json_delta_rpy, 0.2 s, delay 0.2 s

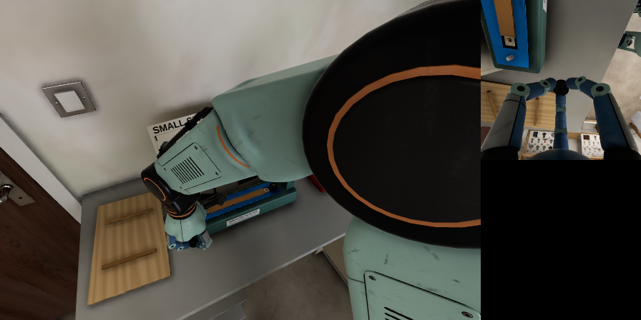R 323 227 95, 0 0 -100, -97 26 0, 19, tips 0 -17 146, 15 9 146, -16 9 146. Base. Camera 50 186 635, 67 -21 -71, -30 -96 0

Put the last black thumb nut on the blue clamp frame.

{"arm": {"position": {"x": 30.5, "y": -8.3, "z": 15.6}, "rotation": {"roll": 0.1, "pitch": 0.0, "yaw": 6.0}, "grip": 0.03}}
